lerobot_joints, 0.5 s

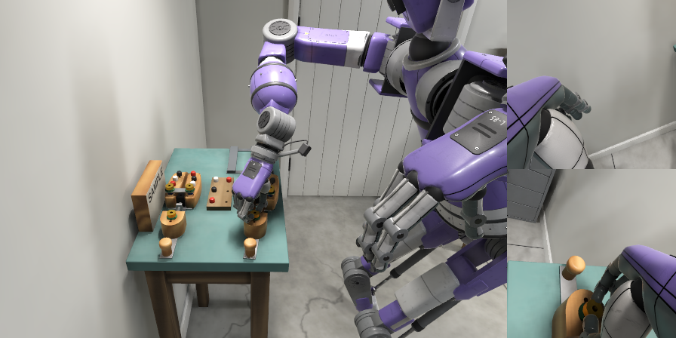R joints 126 22 -118 114 -132 40 -117, 443 65 46, -1 0 -100, 61 79 -1, 6, tips 17 31 106, 19 61 107, 6 44 71, -10 40 63. L joints 130 120 -55 129 101 -92 21, 269 441 332, 0 0 -100, -98 -18 0, 96, tips 15 12 123, 21 -106 124, 4 -106 125, -13 -107 122. Torso joints 373. Base. Camera 438 709 573, 1 -85 -52, -100 -1 0
{"right_j1.pos": 126.4, "right_j2.pos": 21.7, "right_j3.pos": -118.4, "right_j4.pos": 114.1, "right_j5.pos": -132.0, "right_j6.pos": 40.0, "right_j7.pos": -116.8, "right_grip.pos": 6, "right_thumb_x.pos": 17.2, "right_thumb_y.pos": 31.5, "right_thumb_z.pos": 105.6, "right_index_x.pos": 18.5, "right_index_y.pos": 60.7, "right_index_z.pos": 106.9, "right_middle_x.pos": 6.2, "right_middle_y.pos": 43.6, "right_middle_z.pos": 71.2, "right_ring_x.pos": -10.4, "right_ring_y.pos": 40.4, "right_ring_z.pos": 63.1, "left_j1.pos": 130.2, "left_j2.pos": 120.1, "left_j3.pos": -55.2, "left_j4.pos": 128.9, "left_j5.pos": 101.2, "left_j6.pos": -91.8, "left_j7.pos": 21.0, "left_grip.pos": 100, "left_thumb_x.pos": 15.1, "left_thumb_y.pos": 12.0, "left_thumb_z.pos": 123.1, "left_index_x.pos": 21.1, "left_index_y.pos": -105.7, "left_index_z.pos": 124.2, "left_middle_x.pos": 4.0, "left_middle_y.pos": -106.2, "left_middle_z.pos": 125.3, "left_ring_x.pos": -12.5, "left_ring_y.pos": -106.9, "left_ring_z.pos": 121.5, "t1.pos": 373.0, "forward.pos": 0.0, "left.pos": 0.0, "turn_left.pos": 0.0}

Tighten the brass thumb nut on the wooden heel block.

{"right_j1.pos": 114.3, "right_j2.pos": 8.0, "right_j3.pos": -106.2, "right_j4.pos": 111.5, "right_j5.pos": -135.2, "right_j6.pos": 93.5, "right_j7.pos": -61.8, "right_grip.pos": 0, "right_thumb_x.pos": 19.2, "right_thumb_y.pos": 41.3, "right_thumb_z.pos": 101.6, "right_index_x.pos": 19.8, "right_index_y.pos": 50.5, "right_index_z.pos": 102.8, "right_middle_x.pos": 6.3, "right_middle_y.pos": 43.7, "right_middle_z.pos": 66.6, "right_ring_x.pos": -10.4, "right_ring_y.pos": 41.5, "right_ring_z.pos": 58.3, "left_j1.pos": 130.2, "left_j2.pos": 120.2, "left_j3.pos": -55.5, "left_j4.pos": 129.0, "left_j5.pos": 101.1, "left_j6.pos": -91.6, "left_j7.pos": 20.9, "left_grip.pos": 100, "left_thumb_x.pos": 15.1, "left_thumb_y.pos": 12.0, "left_thumb_z.pos": 123.1, "left_index_x.pos": 21.1, "left_index_y.pos": -105.7, "left_index_z.pos": 124.2, "left_middle_x.pos": 4.0, "left_middle_y.pos": -106.2, "left_middle_z.pos": 125.3, "left_ring_x.pos": -12.5, "left_ring_y.pos": -106.9, "left_ring_z.pos": 121.5, "t1.pos": 374.2, "forward.pos": 0.0, "left.pos": 0.1, "turn_left.pos": 0.0}
